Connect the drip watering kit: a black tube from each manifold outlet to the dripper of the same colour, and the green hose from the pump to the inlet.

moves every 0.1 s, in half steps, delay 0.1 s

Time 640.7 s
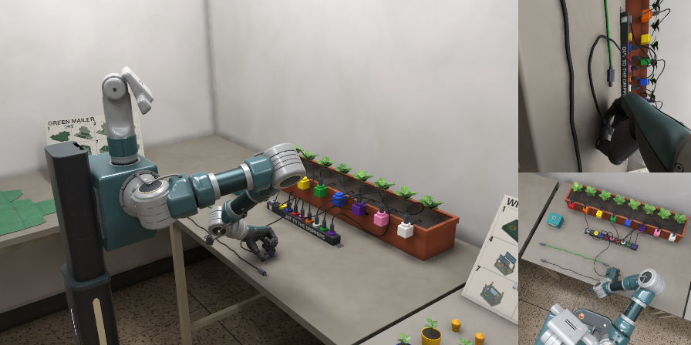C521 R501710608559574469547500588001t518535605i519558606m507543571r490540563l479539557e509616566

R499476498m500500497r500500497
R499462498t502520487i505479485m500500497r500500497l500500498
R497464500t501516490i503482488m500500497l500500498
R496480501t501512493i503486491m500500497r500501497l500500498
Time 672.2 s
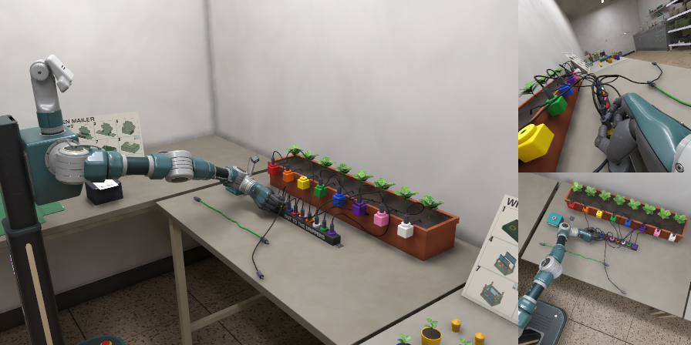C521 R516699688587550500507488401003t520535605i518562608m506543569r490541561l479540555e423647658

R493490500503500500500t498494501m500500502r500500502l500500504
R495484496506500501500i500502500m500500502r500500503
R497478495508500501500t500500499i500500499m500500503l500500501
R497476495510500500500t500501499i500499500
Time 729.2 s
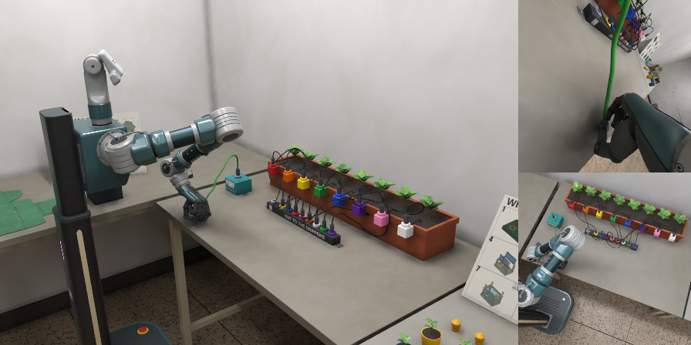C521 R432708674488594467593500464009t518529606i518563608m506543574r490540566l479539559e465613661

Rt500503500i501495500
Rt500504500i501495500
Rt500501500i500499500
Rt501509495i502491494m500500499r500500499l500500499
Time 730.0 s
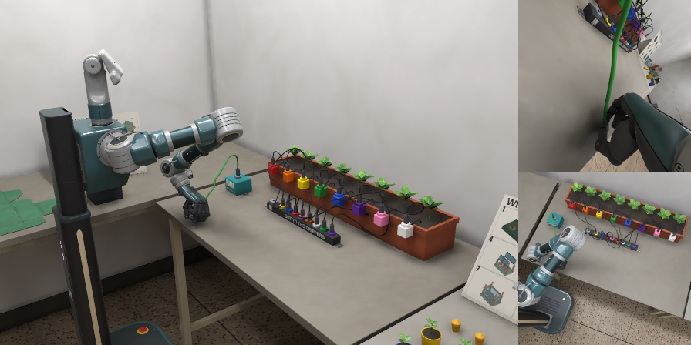C521 R432708674488594467593500464003t519533606i519558608m506543572r491540563l479539557e465613661

Rm500500497l500501498
Ri506474480m500500497r500500497l500500498
Rm500500497r500500497l500500498
R497498500
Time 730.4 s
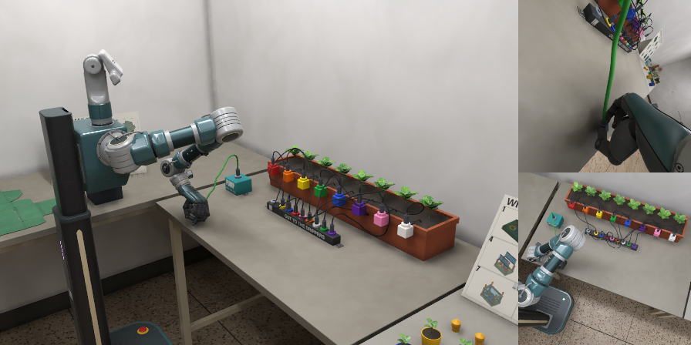C521 R432708674488594467593500464002t519533607i518558608m506543568r491540560l479540554e465613661

R497492500t502526481m500500497r499501498l500501498
R498482501
R498468501
R497462500m500501498r500501499l500501499
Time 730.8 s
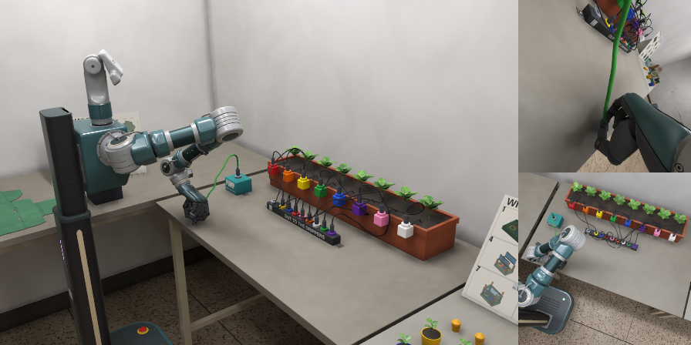C521 R432706674488594467593500464002t520533607i518558608m506543565r490541558l479541552e465612660

R497472500
hold
Rm500501499r500501499
hold
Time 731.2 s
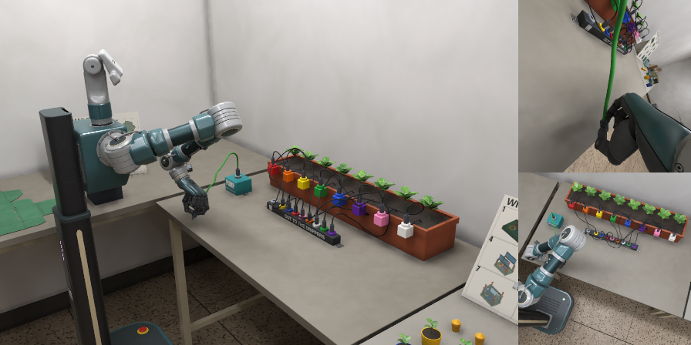C521 R432701673488594467593500464003t520534607i518558608m506544563r490541557l478542551e465608658

hold
R505484504500502497500
R513468508503504498500
R525452512511514495500e497456453
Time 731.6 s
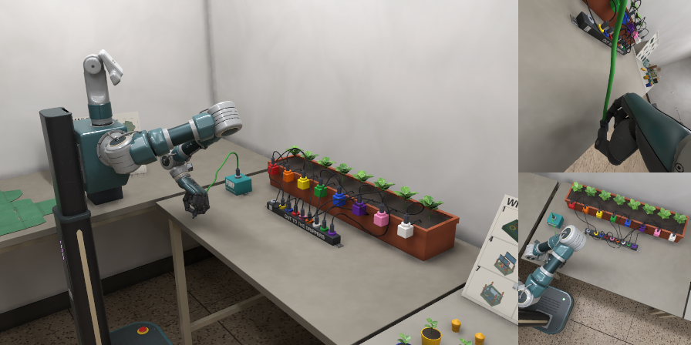C521 R433699674488594468593499464003t520534607i518558608m506545562r490542556l478542551e465607658

R536448514519522489500
R551448520526530484500
R563452527529534482500
R573460531529536479500
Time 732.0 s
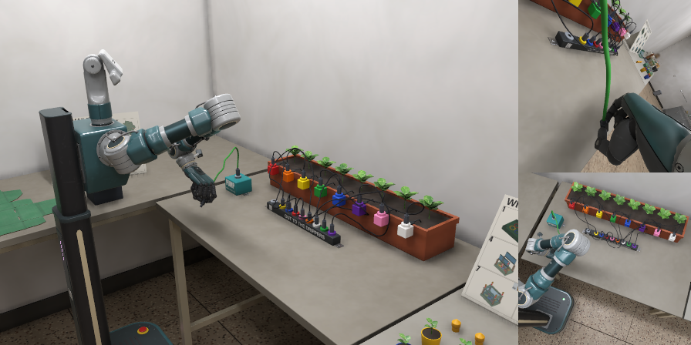C521 R442689678491598483586499449003t520534607i518558608m506545562r490542556l478542551e464598647

R577470534527536476500
R580480537526536474500e498494480
R580484537525536473500e499496491
R583488537524536471500e501502504
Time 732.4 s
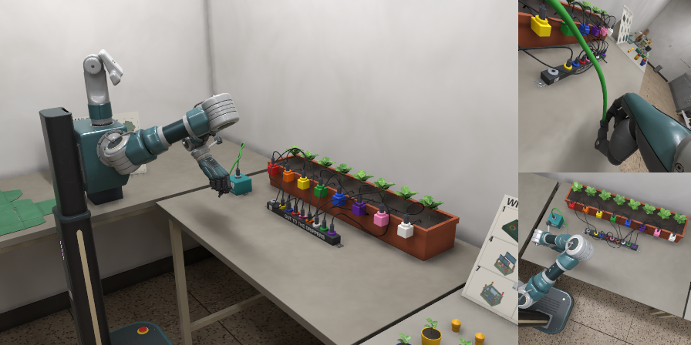C521 R459684685506600502570497428003t520534607i518558608m506545562r490542556l478542551e463596638

R583490537521536471500
R581494538519536467500
R579496540517536466500
R580502541515534465500
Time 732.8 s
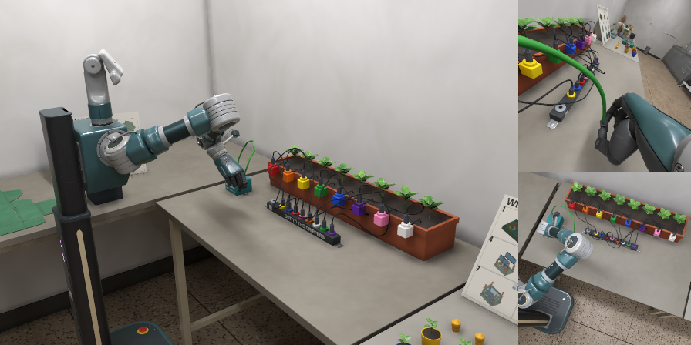C521 R477682692529595511549495413003t520534607i518558608m506545562r490542556l478542551e464597641

R581508538515534465500t500526480r500501499
R576518535512534465500
R571528531509532467500
R557536526504524475500
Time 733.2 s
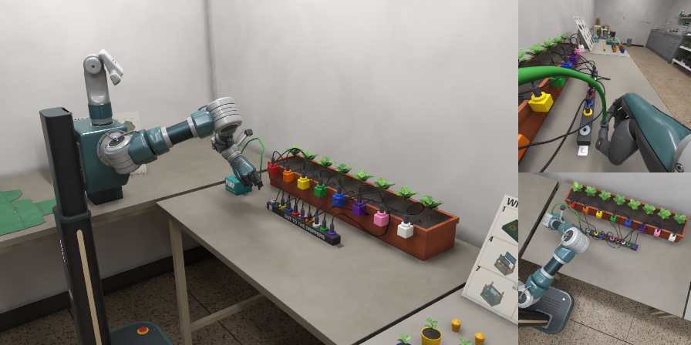C521 R495684699553584509525494403003t517534607i518559609m506545562r490543556l478542551e465602651

R544540518503514483500
R529534509501506492500
R517526503
R506512501
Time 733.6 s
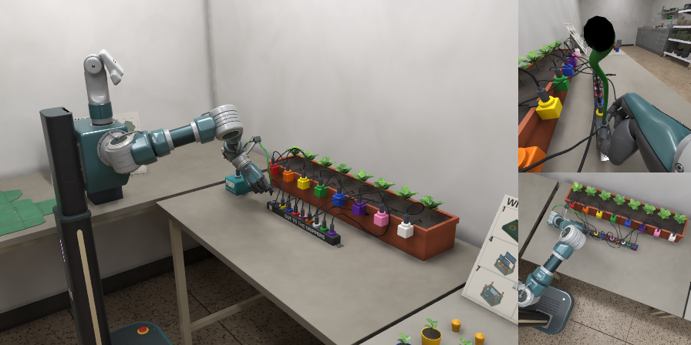C521 R504692702562579504515493401003t517534607i518559609m506545562r490543556l478542551e465610660

R500504500t503525481i507473478
R498498501502500499500
hold
hold
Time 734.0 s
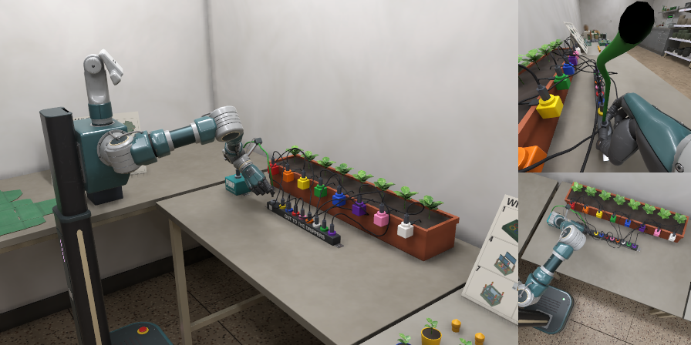C521 R505693702562578505515494401003t518534607i518559609m506545562r490543556l478542551e465612660

R498502497501500502500
R499506491504500502500
R502508489507500503500
R502508489
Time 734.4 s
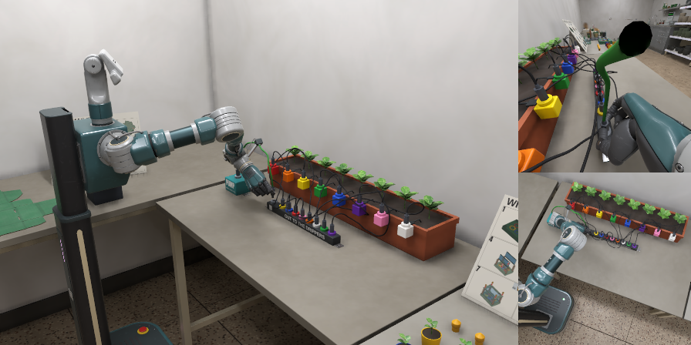C521 R505694701561579506515496401003t518534607i518559609m506545562r490543556l478542551e466612659

R501508492503500500500e507518485
R499510496e507522485
R499510498e505522494
R497510502e501510502
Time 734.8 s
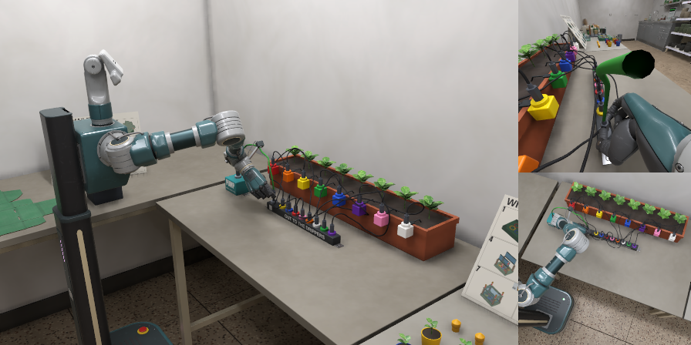C521 R506696700561579508515498401003t518534607i518559609m506545562r490543556l478542551e467614656

R496510505e500510507
R495510506
R496510505
hold
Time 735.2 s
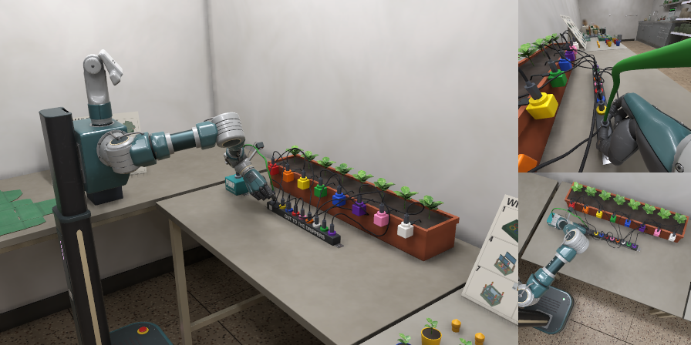C521 R506697700561579507515498401003t518535606i518560609m506545562r490543556l478542551e467616656

hold
hold
R499514508
R498522511
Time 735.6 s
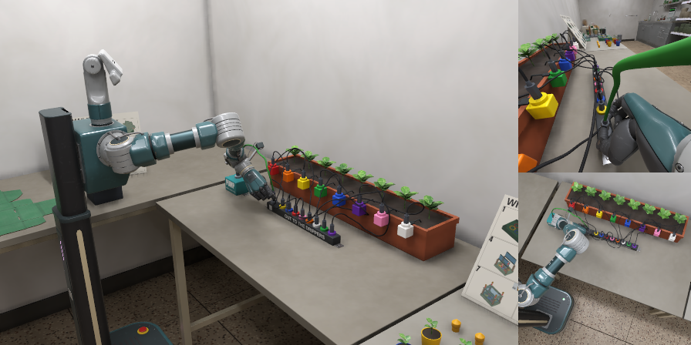C521 R506697700561579507515497401003t518535606i518560609m506545562r490543556l478542551e467616656

R498526514t502524483
R495526513
R495526513t503521487i507470477
R494524512
